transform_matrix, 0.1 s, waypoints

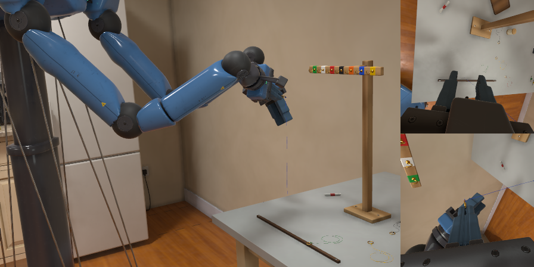R 682 70 398, 36 81 -46, -12 -45 -88, 1. L 691 181 305, 42 -13 -90, 60 -70 38, 34. Base. Camera 817 -1246 559, -27 94 -20, 96 26 -7
right matrix: 0.926 -0.118 0.359 0.682 -0.373 -0.453 0.810 0.070 0.067 -0.884 -0.463 0.398; gripper: 0.001
left matrix: 0.679 0.600 0.424 0.691 0.700 -0.702 -0.127 0.181 0.221 0.384 -0.897 0.305; gripper: 0.034
base: 0.000 0.000 0.000

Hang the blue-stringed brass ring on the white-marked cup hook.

right matrix: 0.856 -0.162 0.492 0.716 -0.517 -0.299 0.802 0.090 0.017 -0.940 -0.339 0.462; gripper: 0.003
left matrix: 0.649 0.602 0.465 0.691 0.704 -0.706 -0.069 0.194 0.287 0.372 -0.883 0.301
base: 0.000 0.000 0.001
